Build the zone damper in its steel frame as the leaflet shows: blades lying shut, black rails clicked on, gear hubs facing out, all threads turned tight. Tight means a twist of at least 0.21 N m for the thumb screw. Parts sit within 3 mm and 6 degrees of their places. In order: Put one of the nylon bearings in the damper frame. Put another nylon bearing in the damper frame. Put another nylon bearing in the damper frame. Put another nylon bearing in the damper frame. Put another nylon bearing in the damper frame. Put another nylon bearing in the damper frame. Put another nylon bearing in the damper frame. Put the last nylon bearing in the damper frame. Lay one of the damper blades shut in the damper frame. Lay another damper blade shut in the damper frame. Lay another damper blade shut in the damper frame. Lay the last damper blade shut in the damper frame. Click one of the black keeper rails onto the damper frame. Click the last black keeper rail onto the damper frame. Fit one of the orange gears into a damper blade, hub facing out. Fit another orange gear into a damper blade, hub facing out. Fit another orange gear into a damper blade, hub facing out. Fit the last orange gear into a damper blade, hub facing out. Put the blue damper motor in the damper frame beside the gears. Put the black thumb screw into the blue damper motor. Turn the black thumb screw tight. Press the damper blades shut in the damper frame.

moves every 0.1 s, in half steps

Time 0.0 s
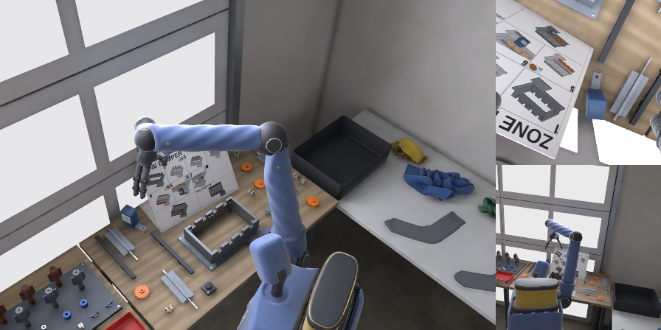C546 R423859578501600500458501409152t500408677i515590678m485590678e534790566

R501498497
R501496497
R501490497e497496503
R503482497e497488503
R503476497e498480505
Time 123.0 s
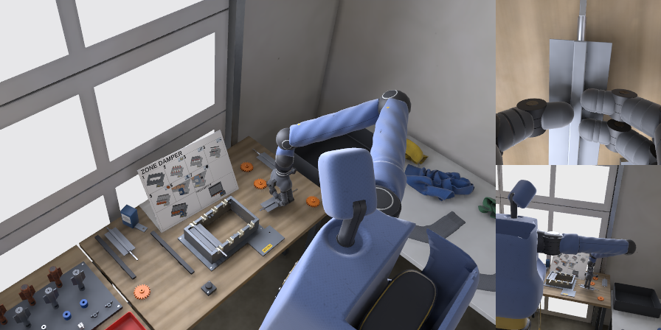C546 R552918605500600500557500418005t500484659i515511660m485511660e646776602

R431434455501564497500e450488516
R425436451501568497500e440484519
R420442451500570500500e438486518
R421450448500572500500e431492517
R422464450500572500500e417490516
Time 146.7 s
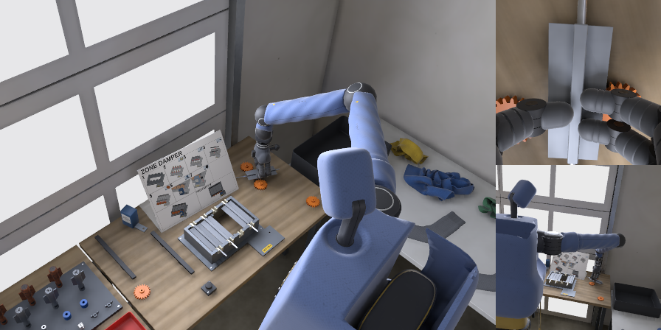C546 R534921648501600499533499406004t500484659i515511661m485511660e615774608

R513464472500474500500
R527434444500446500500
R523428426500434500500e564476490
R510442416500432500500e546486494
R488462407499430498500e512490497
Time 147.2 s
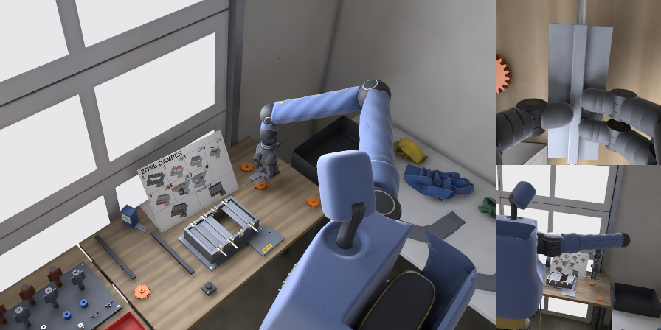C546 R538910635500600501569500428004t500484659i515511661m485511660e628769606

R471474403497430499500e490482502
R465490395497430499500e482494504
R466486397500432500500e490512502
R465484395500432500500e484516503
R466486397498432501500e469508504
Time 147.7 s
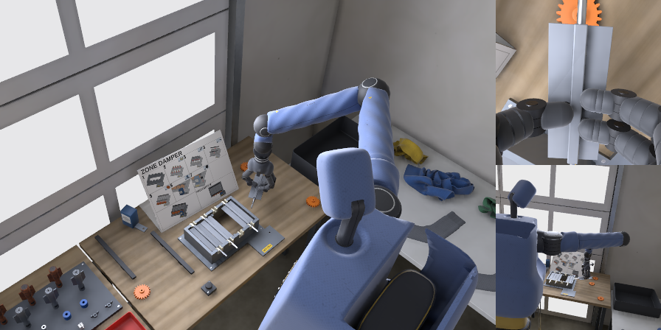C546 R531906612500600501597500477004t500484659i515511661m485511660e625768607

R454486405498436501500
R444488407500440500500
R433490412500444500500
R428492416500446500500e410496506
R427492419500448500500e407494503
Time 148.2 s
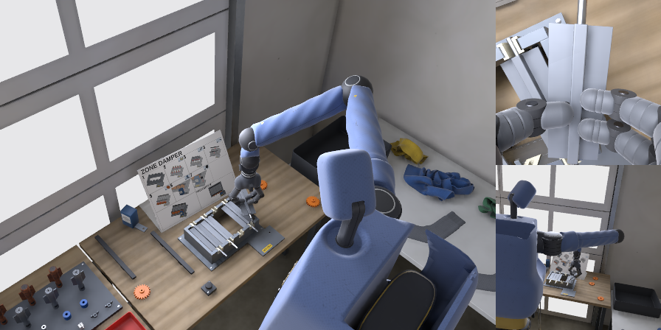C546 R515904586500600501593500536004t500484659i515511661m485511660e608766609

R428492421498448501500e412496501
R435498426498452501500e415502497
R445502437500460500500
R465512457500474500500
R480512476498486501500
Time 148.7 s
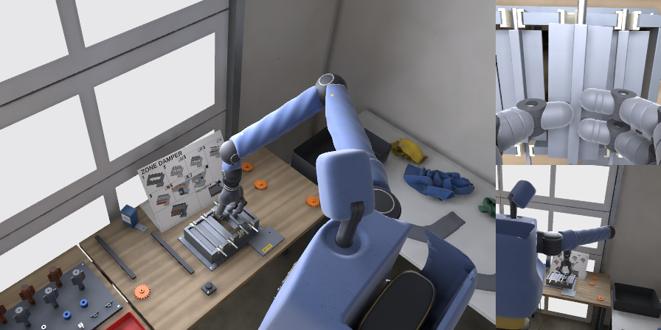C546 R501904571500600501574500568004t500484659i515511661m485511660e586766608

R493508490499494503500
hold
R503496497500500500500
hold
hold
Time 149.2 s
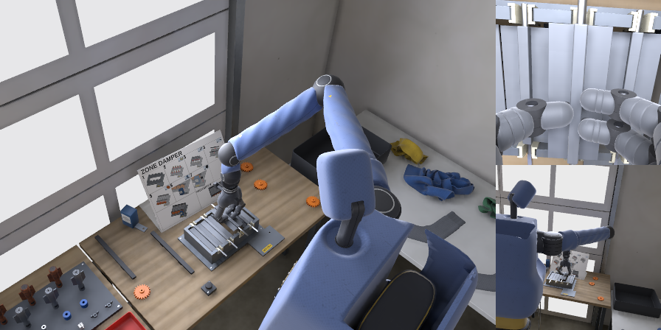C546 R499906569499600500571500571004t500484659i515511661m485511660e585767608

hold
hold
R501498497509500505500
R503500497514500507500
R503504497511500506500
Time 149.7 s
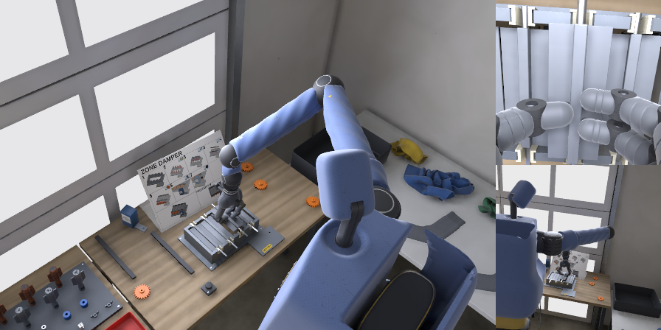C546 R499906569497600505571499571004t500484659i515511661m485511660e585767608

R501506497
R502506495
R504502494
R504504494499500498500
R501510497497500497500
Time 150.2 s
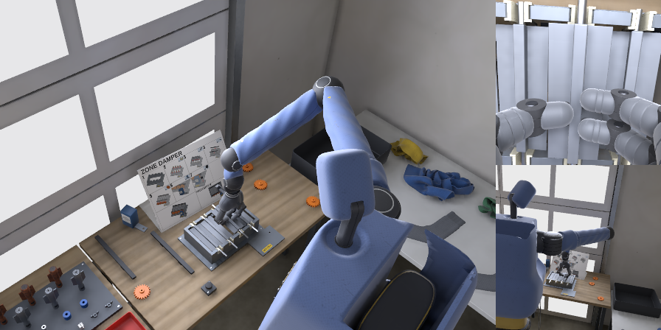C546 R500909569496600506571498571004t500484659i515511661m485511660e585769608

R497516499496500495500
R497516499495500494500
R499512498
R502508499
hold
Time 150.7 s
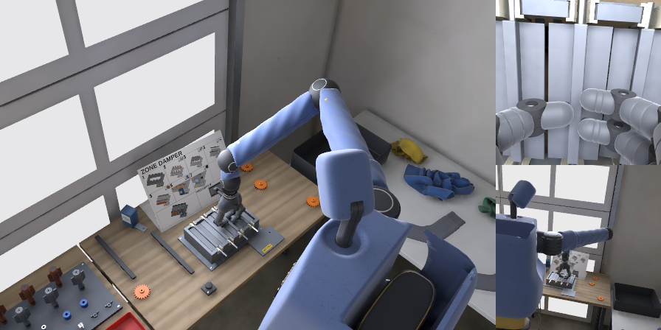C546 R500913569500600503570498571004t500484659i515511661m485511660e582771608

hold
hold
R501496497500500500500t500504498i500496498m500497498
R501494497t500500499i500499500m500499500
R501490497t500498500i500502500m500502500
R498486496t500497500i500503500m500503500
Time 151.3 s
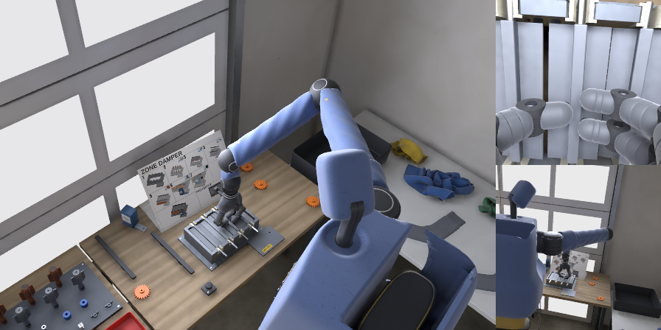C546 R500913569500600503571498571005t500483659i515511661m485511660e583771608

R488472492t500495500i500507500m500507500
R470460487t500488501i500514500m500514500
R442464479t500491500e446482492
R417478468
R399490463t500499499i500503499
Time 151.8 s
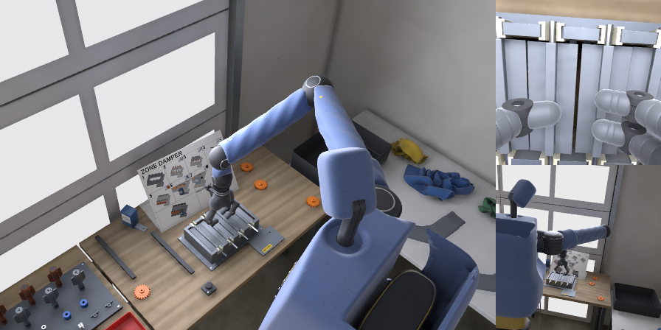C546 R489906565500600503571498571030t500472659i515525661m485525660e572767606

R395496463e401508475
R394496461498500501500e403506472
R394496461e404508469
R394496461e404510463
R394496461
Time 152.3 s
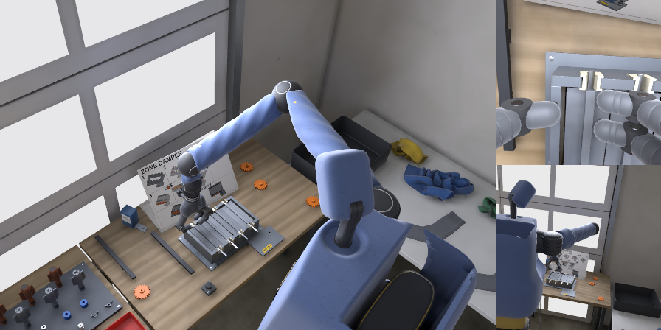C546 R461906556500600502571498571031t500472658i515526660m485526660e546769598

R391500460
R394502461
R392506462
R393510464
R396514462500500500500
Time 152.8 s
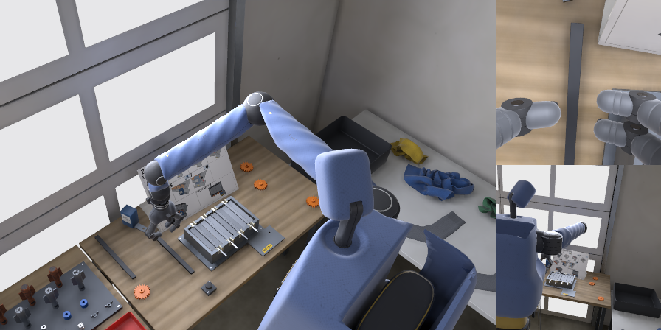C546 R433908547501600502571498571031t500472658i515526660m485526660e521773584

R396514462
R395516463
R395516463
R396516462500500504500
R397516464
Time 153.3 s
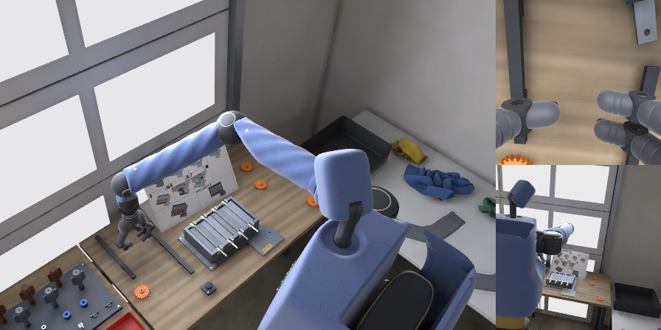C546 R405912537501600500571499571031t500472658i515526660m485526660e499780564

R403518468501500502500
R415522469
R441522477
R468522488
R490514498
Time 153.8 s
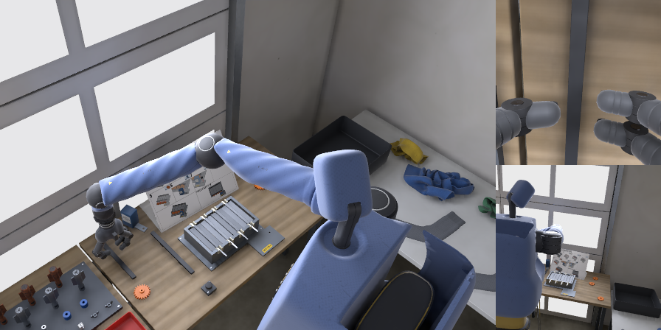C546 R386918531501600500571499571031t500472658i515526660m485526660e484787545

hold
hold
R501496497
R500500496t500506500i500496500m500495500
R500514496t500507500i500495500
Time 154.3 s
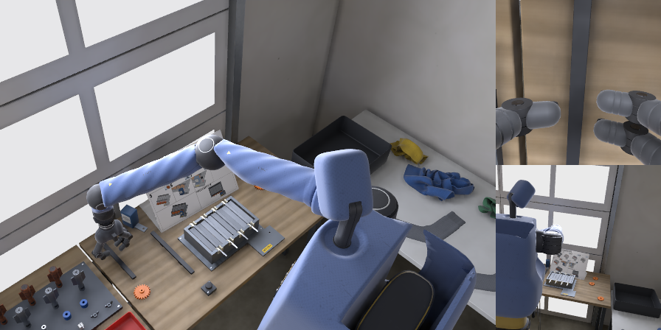C546 R386919531500600501571499571029t500473659i515525660m485525660e484788544

R500530496m500495500
R500538496t500503500i500495500m500495500
R502534495t500502500i500495500m500495500
R502520499t500502500i500495500m500495500
R502504499t500503500i500495500m500495500
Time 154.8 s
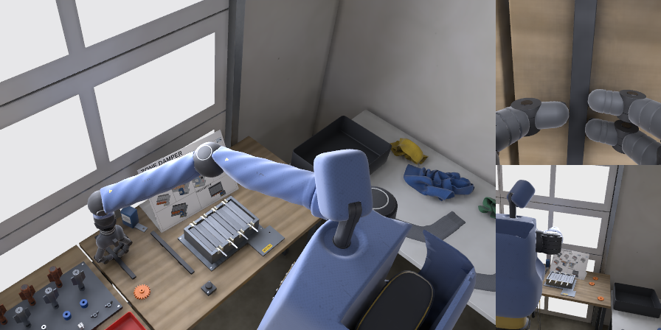C546 R385927530501600500571499571015t500480659i515517660m485517660e483793541

Rt500504500i500495500m500495500
Rt500504500i500495500m500495500
Rt500500499i500499500m500499499
Rt500503497i500497498m500497497
R501498497t500507495i500495496m500494496
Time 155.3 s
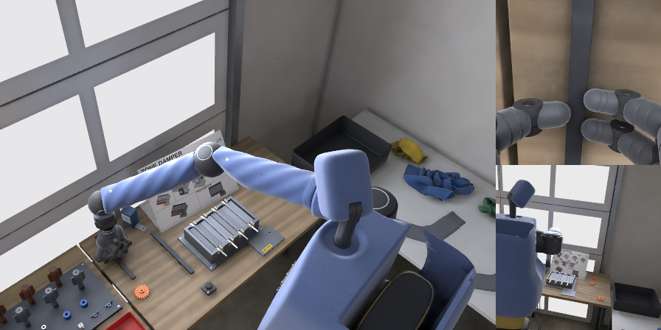C546 R386927530500600501571499571010t500481659i515514661m485514661e483793541

R501496497t500510494i500493496m500492496
R501494497
Rt500511494i500492496
R501494497
R503490497
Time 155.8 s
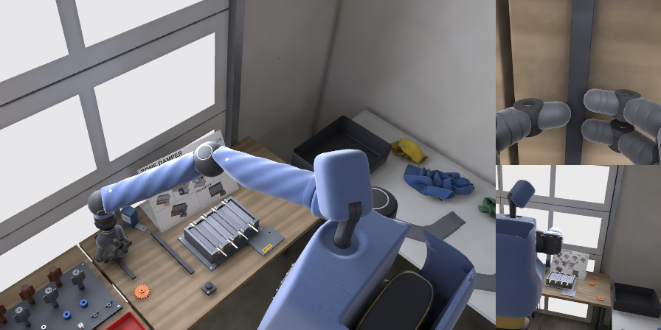C546 R386927530500600501571499571010t500481659i515514660m485514660e483793542

R506470499500502500500
R513450505500506500500
R526428512500512500500
R540418515500518500500
R548410524500522500500e540444563
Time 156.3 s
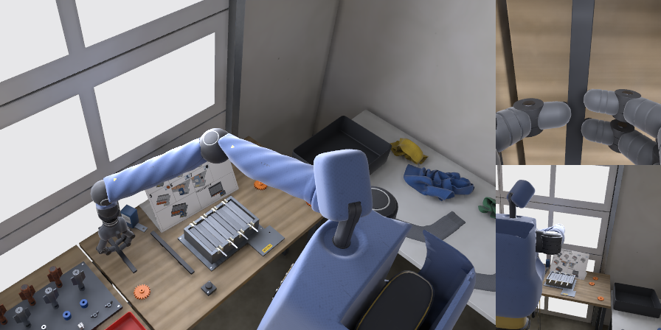C546 R389916532500600501575499566010t500481659i515514660m485514660e489784552

R553408524499526498500
R553408524499526498500
R552408522497526499500
R553406524499526498500e543424546
R554408526499526498500e538418535
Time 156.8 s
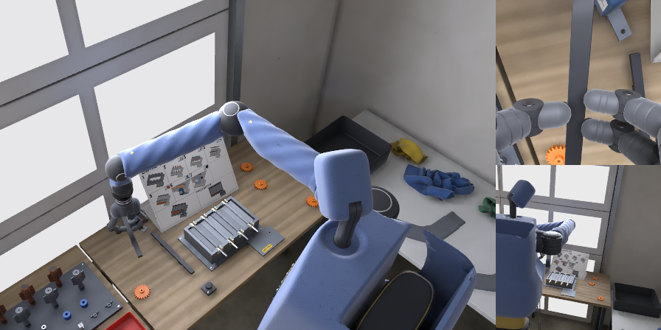C546 R403893539499600501588501548010t500481659i515514660m485514660e503767569

R556414527499528498500e541412532
R564424530499532498500e553430539
R576448535499536498500
R585472540497540499500
R592496546497544499500e579502556
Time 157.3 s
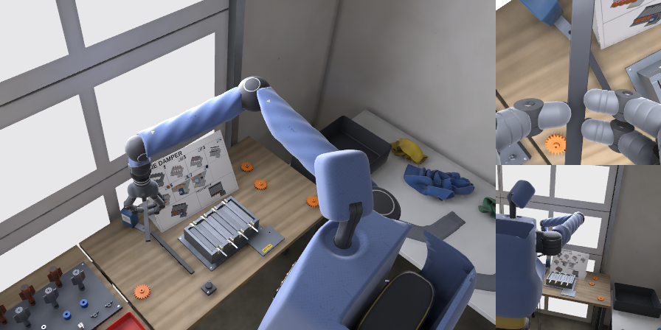C546 R422875549499600502598501518010t500481659i515514660m485514660e520752582

R594510547499546498500e575488547
R591524544499544498500e567496540
R587534541499542498500e573518543
R589544540499542498500e576538544
R587546541500542500500e579540543
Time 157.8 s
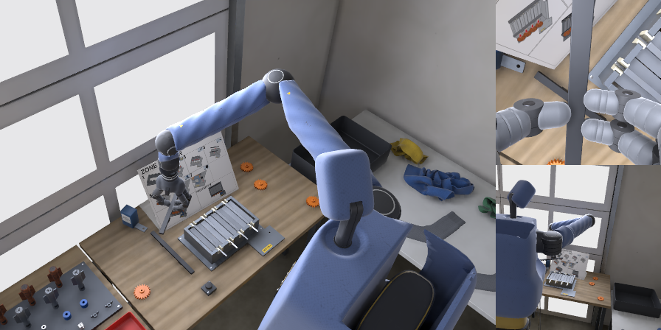C546 R446882561500600501598501478010t500481659i515514660m485514660e540754594

R588548543500542500500e579540538
R587546541500542500500e577538533
R589546540499542498500e580544531
R585544540500540500500e589554531
R579548536500538500500e580552525
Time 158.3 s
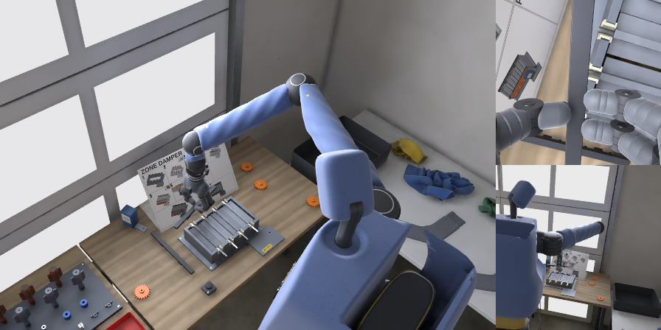C546 R468895573500600501582501443010t500481659i515514660m485514660e562765604

R568546533502532499500
R544538519502522499500
R524528509500512500500
R507514501
hold
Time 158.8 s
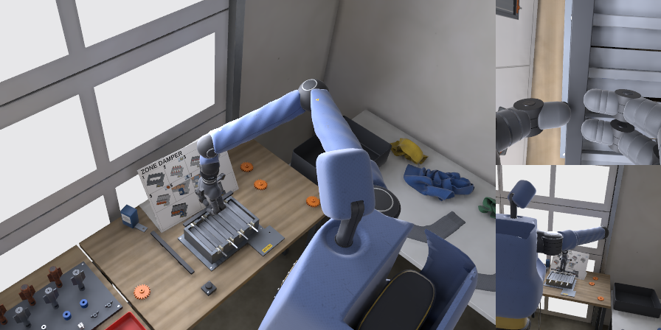C546 R479904579500600501571501429010t500481659i515514660m485514660e572771606

hold
hold
R503504497502500499500
R503510497504500498500
R500516496
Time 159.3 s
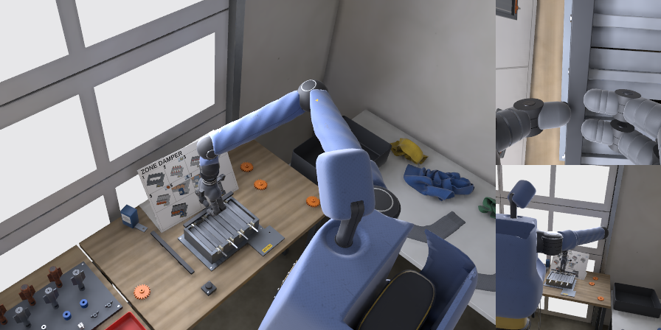C546 R479906579500600502571501430010t500481659i515514660m485514660e571772606

R500516496
R501514497
R501510497
R501510497
R501512497
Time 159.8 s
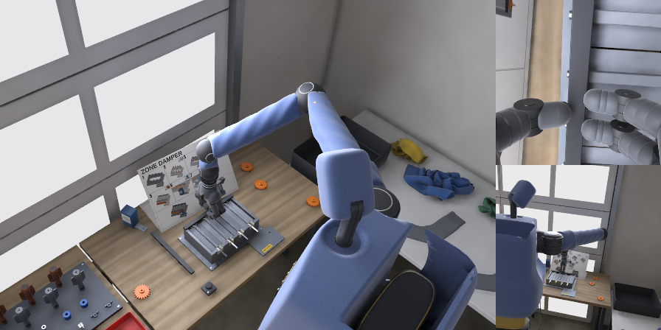C546 R479910578501600502571501430010t500481659i515514660m485514660e570774606

R501514497
R501518497
R501518497
hold
R500506496
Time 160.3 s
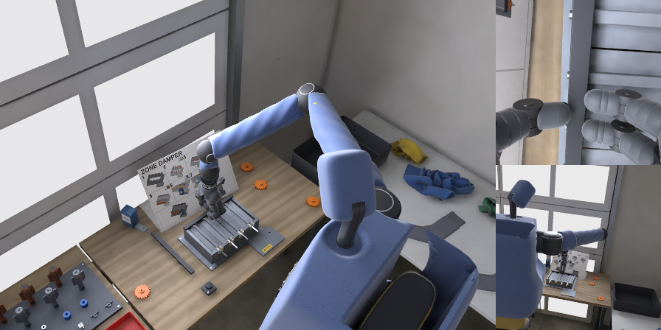C546 R479910579500600503571502430011t500481658i515515659m485515659e570775605

R500498496
R500492496
R500490496
hold
hold
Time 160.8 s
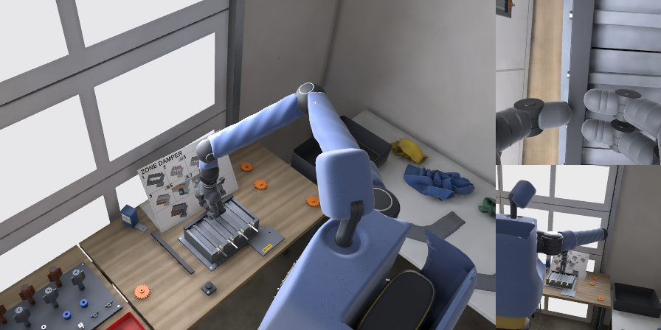C546 R479910579501600502571501430010t500482659i515514660m485514660e570775606

R500490496t500505497i500496498m500495498
R500488496t500500499i500500499m500500499
R500486496t500499500i500502500m500502500
R498484496500502500500t500497500i500504500m500504500
R492472493500508500500t500491500i500510500m500510500e493486499
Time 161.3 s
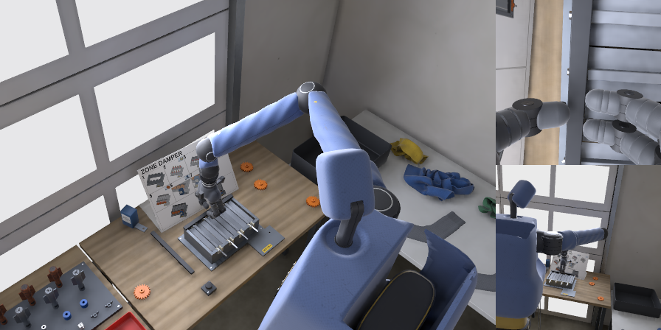C546 R479907578500600502570501429015t500480659i515517660m485517660e570774606

R482460484500518500500t500491500i500511500m500510500
R464464470500536500500i500508500m500508500
R450482459500552500500t500498500
R438492452500562500500
R433496450498568501500e431524479
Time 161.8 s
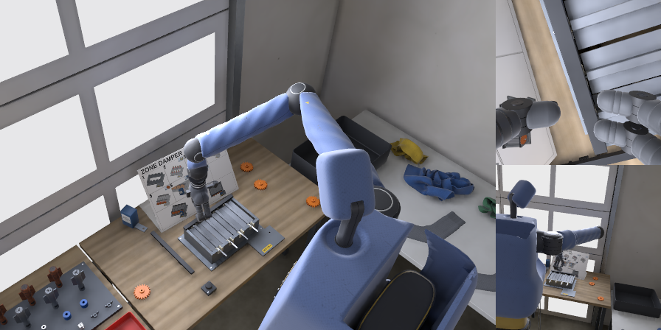C546 R467902570501600502536501407032t500472659i515526660m485526660e561774603

R432502448498570501500e432526476
R431508446499572503500e433536474
R431516446501570502500e431538470
R431530446500570500500
R429536447498572501500
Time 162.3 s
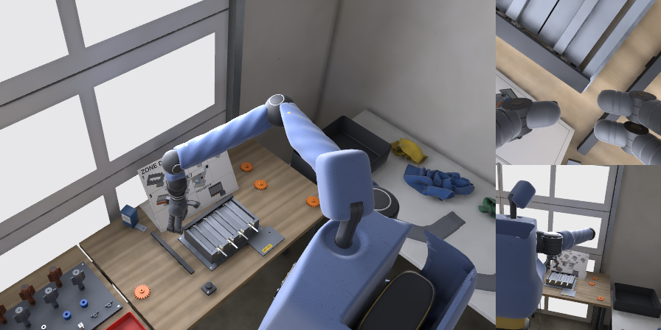C546 R450906558501600501479501402032t500472659i515526660m485526660e542782596

R432540448499570503500
R441542453501564502500
R448542458501556502500
R462534471501538502500
R480528481501522502500e478522481
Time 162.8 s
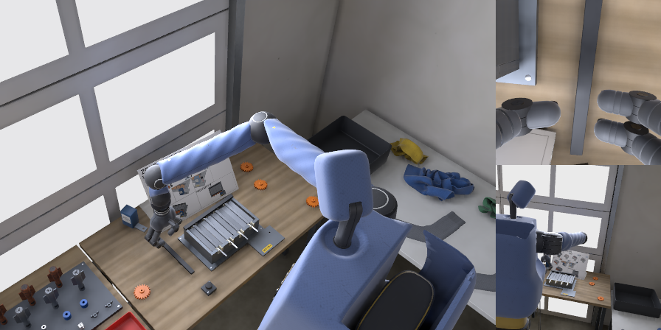C546 R435917547501600500431501428032t500472659i515526660m485526660e529795586

R492514493e489512490
R500504496e499504498
Re500504500
hold
R499500498500500500500t500507500i500495500m500495500
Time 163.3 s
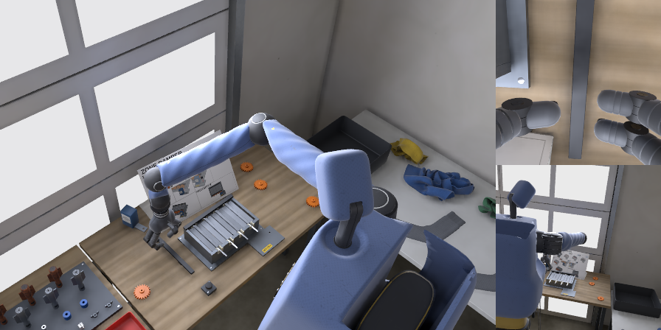C546 R435919546501600500429500429031t500472659i515526660m485526660e528796585

R497516497
R496532495i500495500m500495500
R498538496t500503500i500495500m500495500
R499532498i500495500m500495500
R501520497t500503500i500495500m500495500
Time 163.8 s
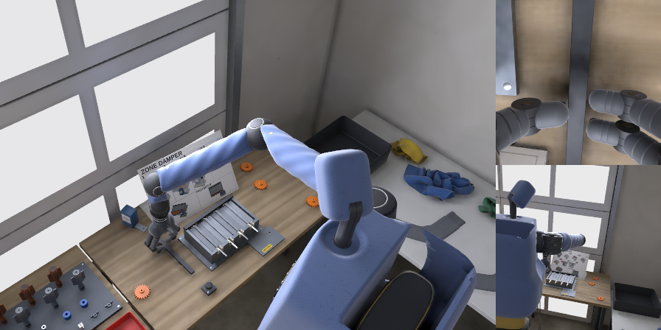C546 R434926546501600500429500429017t500480659i515519660m485519660e526801583

Rt500503500i500495500m500495500
Rt500500499i500495500m500495500
Ri500499499m500499499
Rt500503497i500498498m500498498
R501496497
Rt500504499i500498499m500498499
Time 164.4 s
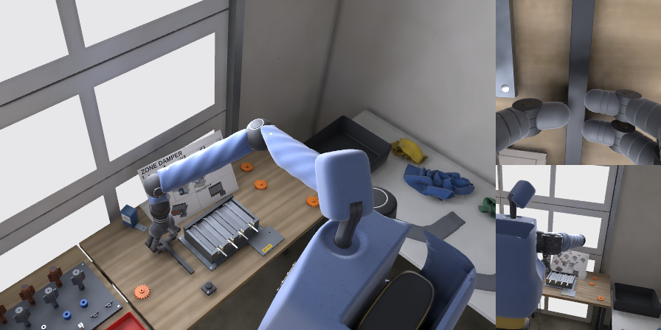C546 R434927546501600500429500429011t500481658i515514659m485515660e526801583

R499494498
Rm500497499
R501494497t500504498i500497499m500496499
R501494497t500505498i500496499
R501490497500498500500m500495498
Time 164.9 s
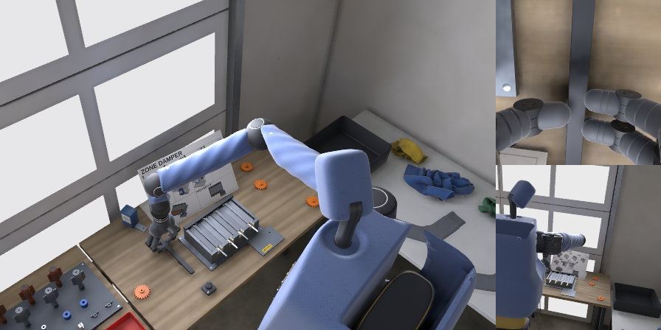C546 R434927546501600500429500429011t500481659i515514660m485514660e527801584

R505470496500496500500t500506497i500495498
R511444495500494500500
R521418497500488500500t500508496i500494497m500494497
R531406496500480500500e521436526
R543410493499468498500e519406527
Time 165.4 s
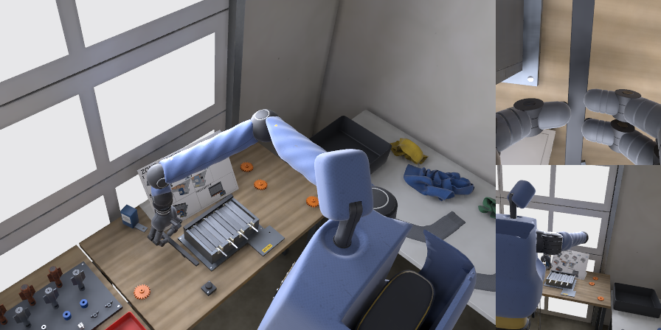C546 R437914546500600500434500424010t500482659i515514660m485514660e531791588

R556422492499460498500t500509495i500493496m500492496e529410529
R575448492501448497500e545442530
R593472492501436497500t500510494i500492496e559464532
R601490491499430498500e565476532
R606496491500428500500e572480533
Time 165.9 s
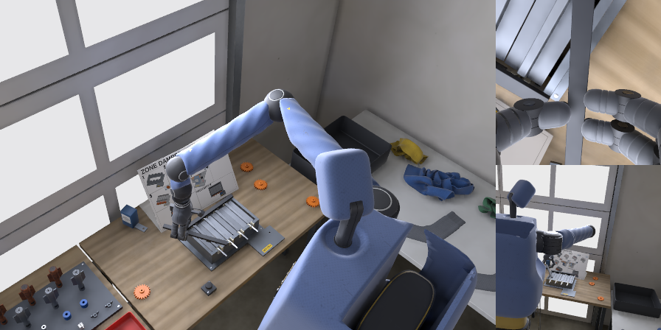C546 R458901545500600501480501402010t500482659i515514660m485514660e544776597

R610498489500426500500
R609498487501426497500
R607494488501426497500
R605498489501428497500
R597502490501434497500e568492519
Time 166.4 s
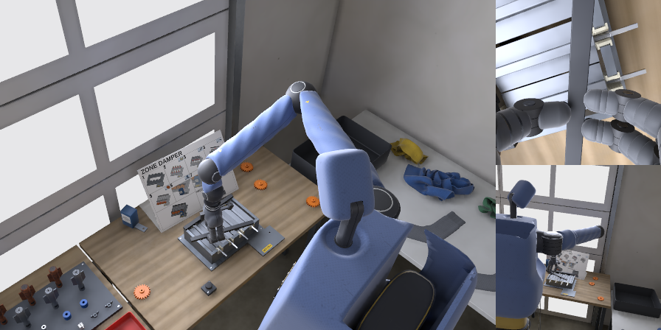C546 R486901543499600501545502411010t500482659i515514660m485514660e563772604

R584508492501442497500e560496516
R557514494499460498500e544504510
R531516496499478498500
R513512494
R503500497
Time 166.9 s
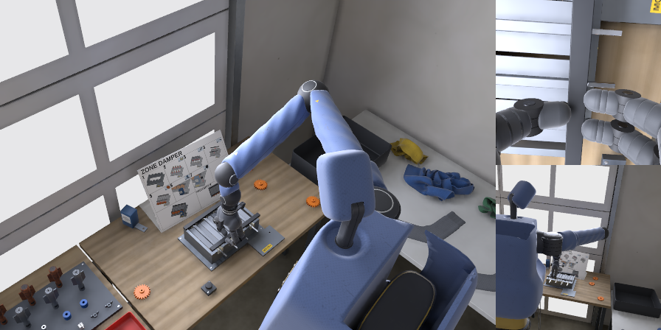C546 R500904542499600501571501430010t500482659i515514660m485514660e572772606

hold
hold
R503504497502500499500
R503512497504500498500
R500518496504500498500
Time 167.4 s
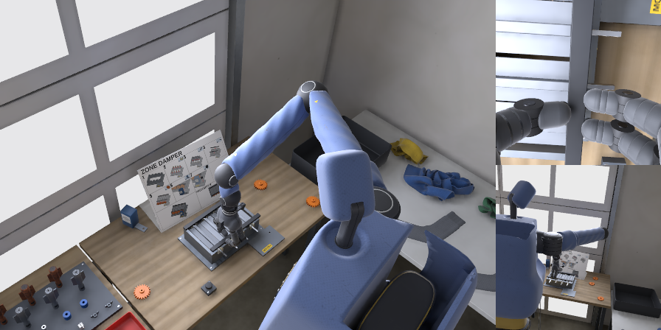C546 R500906542500600502571501430010t500482659i515514660m485514660e571773606

R498516496
R501514497502500499500
R501510497
R501510497e500502500
R501512497
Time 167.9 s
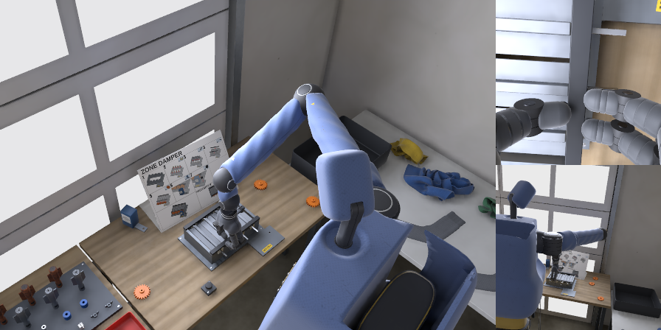C546 R500910542501600503571502430010t500482659i515514660m485514660e569775605

R501514497
R501518497
R501518497
hold
R501506497
